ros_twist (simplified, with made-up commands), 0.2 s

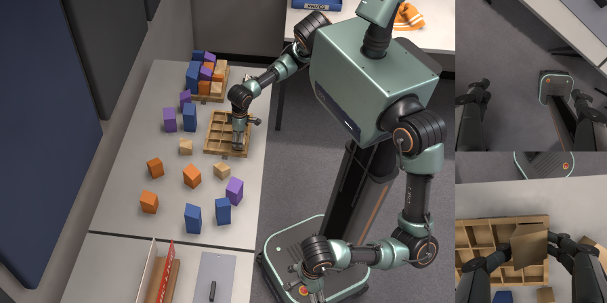R 273 -333 68, 0 -1 -100, 55 83 -1, 42, tips 0 -29 145, 12 30 146, -12 30 146. L 404 341 167, 0 0 -100, 0 -100 0, 126, tips 0 75 145, 12 -74 147, -12 -74 147. Base. Camera 806 681 1365, -28 -58 -77, -90 43 0

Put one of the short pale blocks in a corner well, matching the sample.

right_twist: {linear: {x: -0.002, y: 0.002, z: -0.035}, angular: {x: 0.00, y: 0.00, z: 0.00}}
right_gripper: {position: 0.027}
right_thumb: {thumb_x: 0.000, thumb_y: 0.000, thumb_z: 0.000}
right_index: {index_x: 0.000, index_y: 0.000, index_z: 0.000}
right_middle: {middle_x: 0.000, middle_y: 0.000, middle_z: 0.000}
left_twist: {linear: {x: 0.000, y: 0.000, z: 0.000}, angular: {x: 0.00, y: 0.00, z: 0.00}}
left_gripper: {position: 0.126}
left_thumb: {thumb_x: 0.000, thumb_y: 0.000, thumb_z: 0.000}
left_index: {index_x: 0.000, index_y: 0.000, index_z: 0.000}
left_middle: {middle_x: 0.000, middle_y: 0.000, middle_z: 0.000}
cmd_vel: {linear: {x: 0.000, y: 0.000}, angular: {z: 0.00}}
